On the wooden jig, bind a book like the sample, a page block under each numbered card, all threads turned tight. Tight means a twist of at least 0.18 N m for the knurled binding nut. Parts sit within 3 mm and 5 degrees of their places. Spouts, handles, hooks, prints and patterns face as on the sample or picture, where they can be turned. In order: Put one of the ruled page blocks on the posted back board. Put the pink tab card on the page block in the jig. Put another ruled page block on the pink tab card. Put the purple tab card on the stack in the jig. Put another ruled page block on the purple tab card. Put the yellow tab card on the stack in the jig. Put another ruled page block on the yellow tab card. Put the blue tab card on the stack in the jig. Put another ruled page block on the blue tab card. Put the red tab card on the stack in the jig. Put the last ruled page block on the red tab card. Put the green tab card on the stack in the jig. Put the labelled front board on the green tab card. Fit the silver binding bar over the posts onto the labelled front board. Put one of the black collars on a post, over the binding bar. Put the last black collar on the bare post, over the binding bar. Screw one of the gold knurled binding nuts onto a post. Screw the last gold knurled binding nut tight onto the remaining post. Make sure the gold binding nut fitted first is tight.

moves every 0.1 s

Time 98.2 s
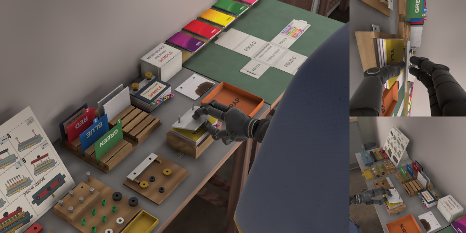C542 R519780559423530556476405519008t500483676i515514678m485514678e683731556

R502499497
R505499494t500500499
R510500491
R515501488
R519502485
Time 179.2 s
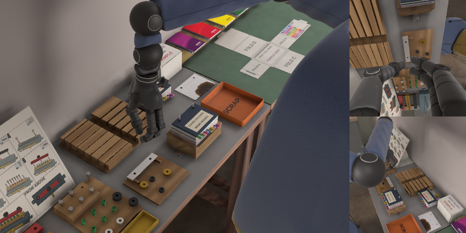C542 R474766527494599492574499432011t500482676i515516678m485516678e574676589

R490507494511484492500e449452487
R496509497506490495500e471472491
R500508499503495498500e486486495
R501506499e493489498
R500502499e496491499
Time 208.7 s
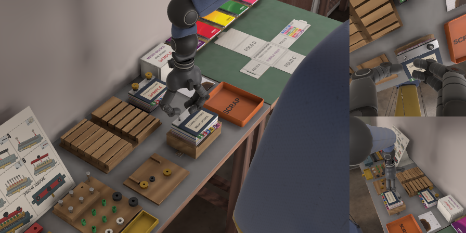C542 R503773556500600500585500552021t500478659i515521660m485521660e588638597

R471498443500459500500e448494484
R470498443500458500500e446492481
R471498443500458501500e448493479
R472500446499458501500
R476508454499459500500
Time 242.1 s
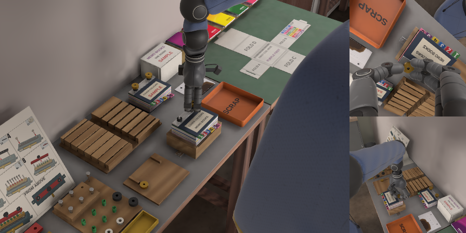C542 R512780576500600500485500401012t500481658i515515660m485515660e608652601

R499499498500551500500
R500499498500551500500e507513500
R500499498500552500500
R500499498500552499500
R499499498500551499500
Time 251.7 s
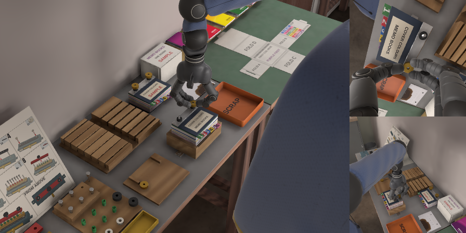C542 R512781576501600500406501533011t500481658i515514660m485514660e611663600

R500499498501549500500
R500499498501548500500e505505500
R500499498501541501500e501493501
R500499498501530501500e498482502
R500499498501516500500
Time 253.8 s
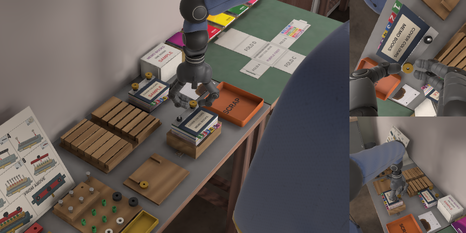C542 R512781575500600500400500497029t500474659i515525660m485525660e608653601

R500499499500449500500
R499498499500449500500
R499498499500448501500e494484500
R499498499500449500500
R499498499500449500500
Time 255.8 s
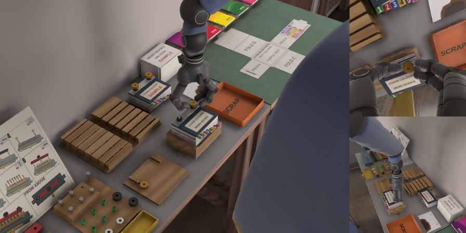C542 R512781575500600500583500555028t500474659i515525660m485525660e589621595

R500498499500448500500
R500499499500448500500e486484493
R500498500500447500500
R500498499500451500500t500505500i500495500m500495500
R500498499499460500500e503504502
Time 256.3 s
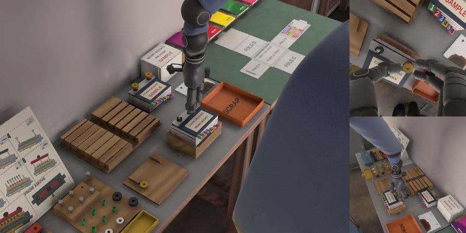C542 R512781575500600501506499600026t500475659i515524660m485524660e582612591

R501499498499472500500i500495500m500495500e514516508
R501500499500487500500t500499500i500495500m500495500e516518509
Ri500495500m500495500
R499499499500500500500i500495500m500495500
Ri500501500m500495500e503505502
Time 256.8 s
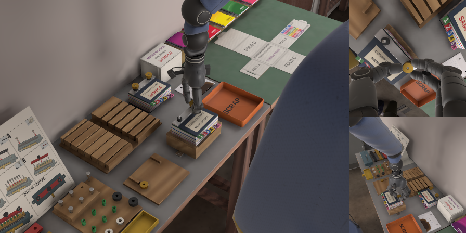C542 R512781575500600500481500598018t500476659i515517660m485516660e586617593

Rt500506497i500497498m500496498
Rt500513493i500491495m500492495
R500499498501504500500t500519489i500486492m500487491e505508503
R500498498501514500500t500515492i500488494m500488493e516520508
R500498498500527500500t500513494
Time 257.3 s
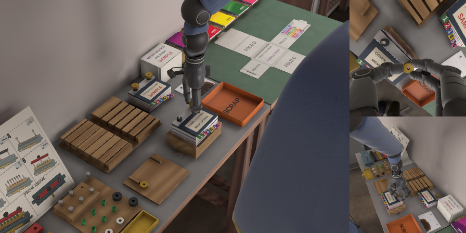C542 R512781575500600500489500599012t500480657i515515659m485515659e590621595

R500499499500540500500t500513494i500488495
R499498499501548500500i500488494m500488494
R499498498501551499500t500514493i500488494m500487494
R499499498500551499500t500516491i500486492m500485492
R499499498500551500500
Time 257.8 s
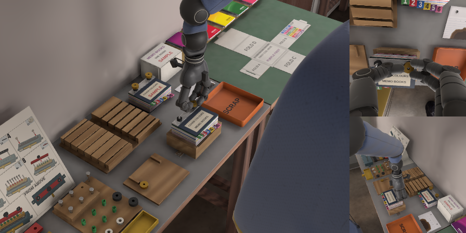C542 R512781575501600500565500576011t500481658i515515659m485515660e596631598

R499499498501551500500e508517503
R500499498501552499500
R499499498501552499500
R500499498501551500500e508518502
R500499498501552500500
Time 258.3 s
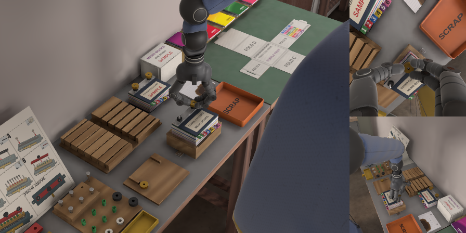C542 R512781575500600500600500494011t500481658i515515659m485514660e601639600

R499499498500552499500
R500499498500552499500
R499499497500552499500e504514501
R499499497500552499500
R499499497500551499500
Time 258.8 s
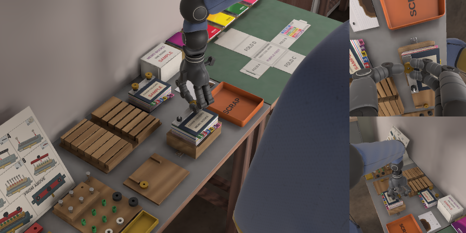C542 R512780576500600499555499416010t500481657i515513659m485515660e605647600

R500500498501551499500e501510500
R499499498500492500500t500515492i500490494m500483491
R499499498t500515493i500494495m500480490e497498500
hold
hold
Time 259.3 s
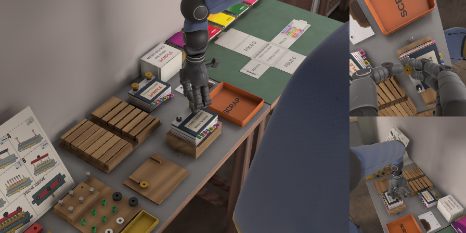C542 R512781576500600499545499410010t500481657i515509658m485518660e607648601

hold
R500498499500500500500
hold
hold
hold
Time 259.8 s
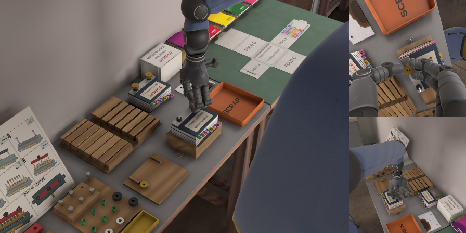C542 R512781576499600499544499410010t500481657i515509659m485518660e607648601

R499499497t500512494i500494495m500483491
R498499497t500505498i500497498m500492497
Rt500499500i500501500m500500501
Rt500498500i500502500m500501500
Rt500497500i500504500m500502500
Rt500497500i500505500m500503500
Rt500493501i500515501m500507500
Rt500493501i500516501
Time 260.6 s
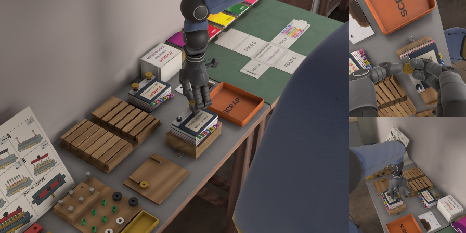C542 R512781576500600499544499410021t500476657i515516659m485523661e607648601

R499498498501500500500t500496501i500515501m500502500
R500497499t500500501i500505501m500500499
R500494499i500499500
R500489499t500501500
R500484498
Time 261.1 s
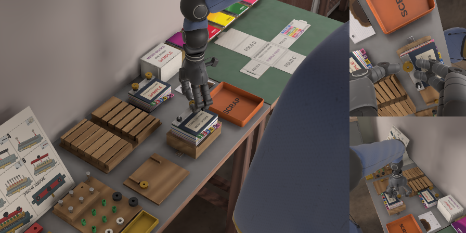C542 R512779576499600499544500410030t500473659i515526660m485525660e607647601

R498481495500499499500i500499500
R494485487500495499500
R487492477500491500500
R480497465500486500500
R475498456500482500500e463498494
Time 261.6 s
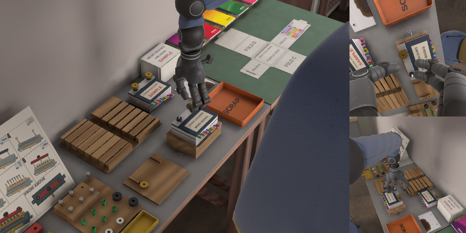C542 R507773568500600499555500416030t500473658i515526660m485525660e601644600

R471498448500477500500
R469498446500474500500
R469499444500473500500
R470499445500473500500e448499483
R470499445500472500500e448498481
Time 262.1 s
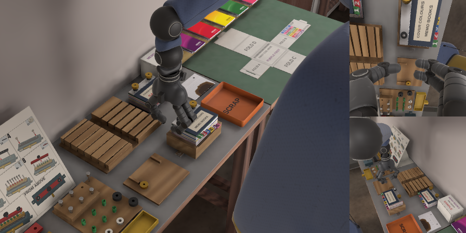C542 R492773540500600500586500449030t500473658i515526660m485525660e574643593

R469498446500472501500e449500478
R469499446500473501500e451501477
R471500448500473500500e452501475
R475507455500473500500e459503478
R481516465500475500500
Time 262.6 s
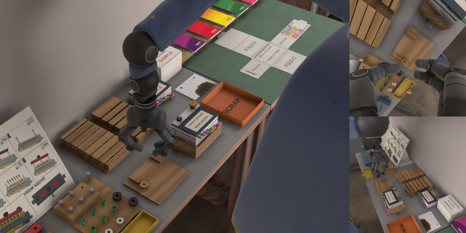C542 R478775514500600501600500497030t500473658i515526660m485525660e548643580

R488527479500479501500
R495539488499483501500
R499541495499489501500
R500538498500493501500
R500527499
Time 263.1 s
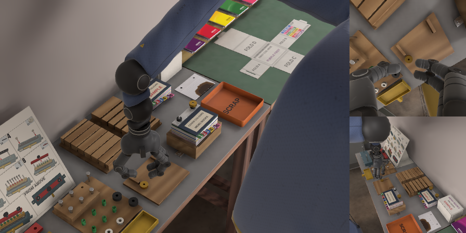C542 R474793508500600500597500524030t500473658i515526660m485525660e540654574

R500516498
R500507499
hold
hold
hold
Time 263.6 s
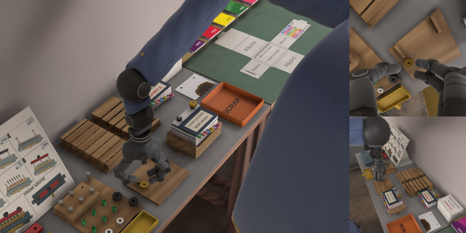C542 R474797508499600500597501525030t500473658i515526660m485525660e540658574

hold
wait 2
R500501498
R500503498
R500506499
R499509499
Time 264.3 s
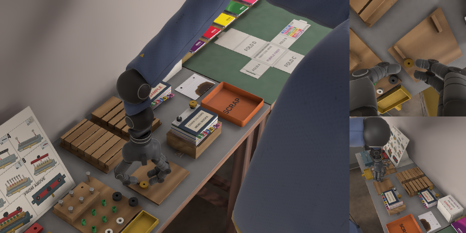C542 R474799508499600500597501524030t500473658i515526660m485525660e540659574

R500511499
R500510499t500504500i500496500m500496500
R499507499500500500500t500505500i500495500
R499504498i500495500m500496500
R500502498t500503500i500495500m500496500
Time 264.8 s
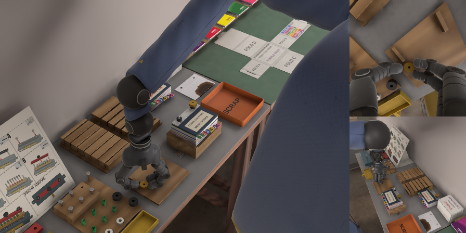C542 R474804508500600500597500524022t500477658i515521660m485522660e540662573

Rt500503500i500495500m500496500
Rt500503500i500495500m500496500
Rt500503500i500495500m500496500
Rt500499500i500501500m500496501
Ri500501500m500496501
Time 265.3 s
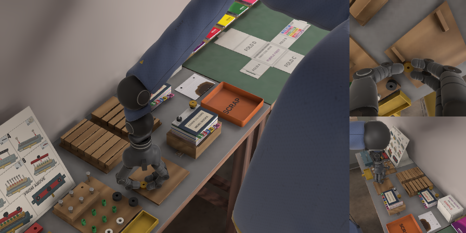C542 R474804508500600500597500524015t500479659i515517661m485516660e540663573

Rt500502499i500498499m500500499
Rt500505498i500495498m500499498
Ri500496498
hold
Rt500504498i500495498m500497498
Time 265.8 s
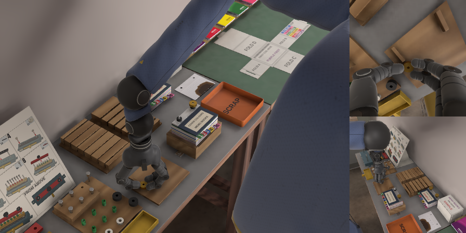C542 R474804508500600500597500524014t500480658i515517660m485516660e540663573

R500497499
R500495499t500505498i500494498m500496498
R500491499
R500486499i500494497
R499478499
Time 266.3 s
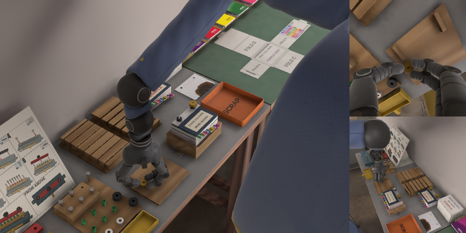C542 R474801508499600500597501525013t500480658i515517661m485516660e540661573

R499470500t500505498
R500460500500498499500m500495498
R502453501500494499500i500493497e504464505
R505453508500486500500t500506497i500493496
R510459516500479500500i500492496m500494497
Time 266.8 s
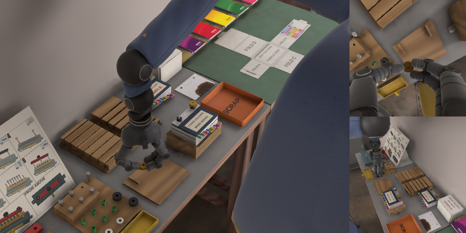C542 R475781509499600500594501534013t500480658i515516661m485516660e543645576

R517471527500472500500
R522481537500465499500
R526491543500461499500
R527497544499460499500e536478517
R527499544500460500500
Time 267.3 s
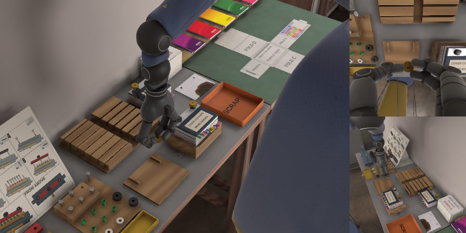C542 R486773529500600500557500582013t500480658i515516661m485516660e559630585

R526498544500459500500
R527499544500459500500
R528499545500460500500
R527501541500466500500e532485509
R522502536500472500500
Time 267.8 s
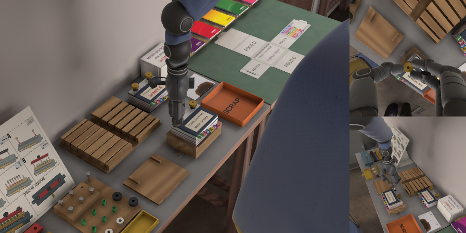C542 R500773552499600499491501600013t500480658i515516661m485516660e578621592

R515503525500481500500
R509502515501488500500
R504501506501494500500
R502500502
hold
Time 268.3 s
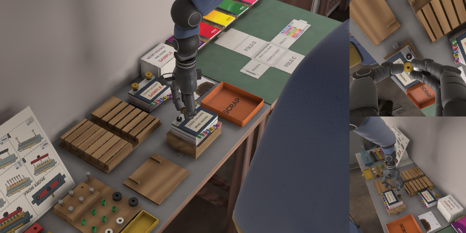C542 R505774560499600499470500596013t500480658i515516661m485516660e583619593

hold
R500499499500499500500
hold
hold
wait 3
R498498498
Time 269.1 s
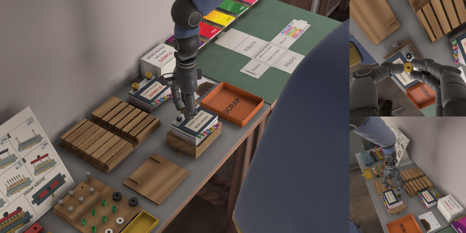C542 R505775561499600499470500595013t500480658i515516661m485516660e583619593

R496499498
R495499497
R496499497
R496499497
R496500497t500506498i500492495m500494496
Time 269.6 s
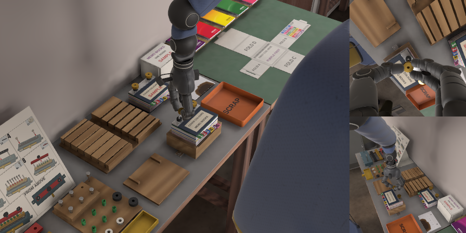C542 R503775560499600499470500595013t500480658i515516661m485516660e581620592

R496500497
R496500497
R496500498
R496501498
R497502498
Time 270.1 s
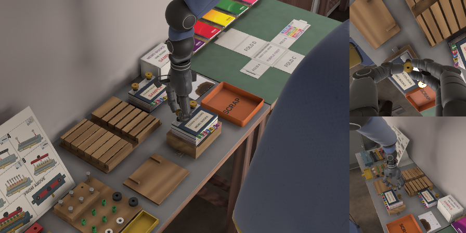C542 R501776559500600499470501595013t500480659i515516661m485516660e579621592

R498502498
R500503499
R500504499
R500505498
R500504498
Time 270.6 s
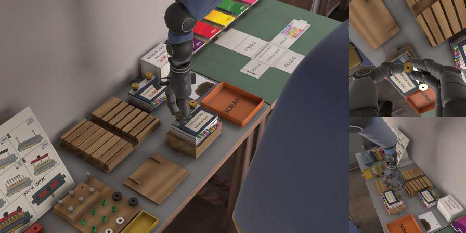C542 R501778559499600499470501595013t500480659i515516660m485516660e578622592

R500504498
R500504498
R500499499
R500498498
hold
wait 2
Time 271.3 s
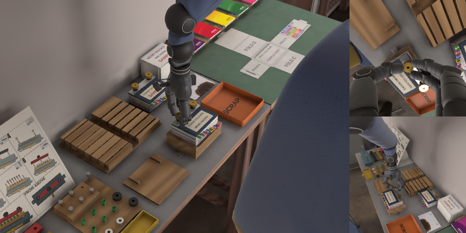C542 R501779559499600499470500595013t500480659i515516660m485516660e578623592

hold
R499498498500502500500
R499499498501511499500t500507497i500491495m500493496
R499499498501523499500
R499499498501537499500i500490495
R499499498500546500500
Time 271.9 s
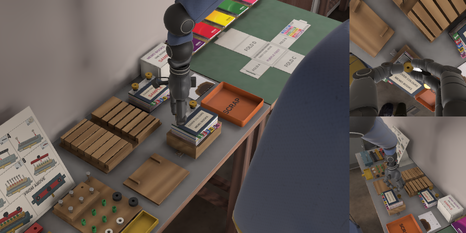C542 R501779559500600500499500600013t500480659i515516660m485516660e579627593

R499499498500551500500e509519505
R499500498500552499500
R499500498501553499500
R499499498501552500500
R499500498500552500500e510518504
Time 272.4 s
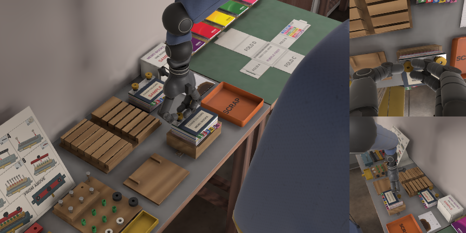C542 R501779559500600500579500561013t500480659i515516660m485516660e584636596

R499500498500552500500
R499500498500552500500
R499500498500552500500
R499500498500552500500
R499500498500551499500
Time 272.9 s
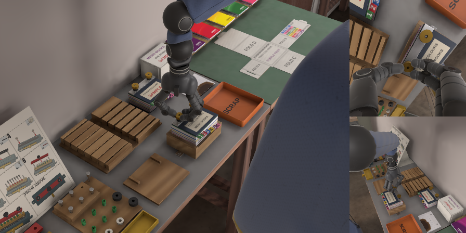C542 R501779560500600499596500472013t500480659i515516660m485516660e589645597

R499500498500552499500e504515501
R499500498500552500500
R499500498501551500500e506514501
R500500498500552500500
R499500498500552500500
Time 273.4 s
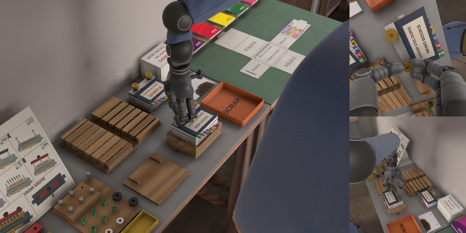C542 R501779560499600499535500406013t500480659i515516660m485516660e592652598

R500500498500552500500e505515500
R500500497500551500500
R499500497500550500500
R500500498500549500500
R500500498500550500500e502512499
